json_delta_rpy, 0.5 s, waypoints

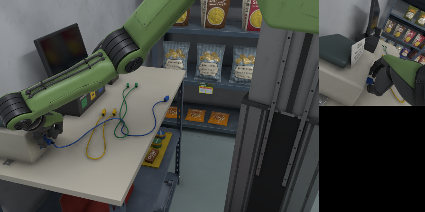R 323 -569 52, -3 -21 -98, -94 -31 10, 27, tips 12 27 123, 25 69 125, 8 70 125, -11 42 58. Base. Camera 660 91 539, -70 -51 -49, -59 81 0

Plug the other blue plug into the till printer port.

{"arm": {"position": {"x": -17.0, "y": 44.7, "z": 34.4}, "rotation": {"roll": -5.5, "pitch": -2.0, "yaw": 5.3}, "grip": 0.32, "thumb": {"thumb_x": 2.7, "thumb_y": -3.1, "thumb_z": 0.9}, "index": {"index_x": -0.6, "index_y": 0.1, "index_z": 0.1}, "middle": {"middle_x": -2.0, "middle_y": 0.0, "middle_z": 0.0}, "ring": {"ring_x": 0.3, "ring_y": -1.4, "ring_z": 8.1}}}
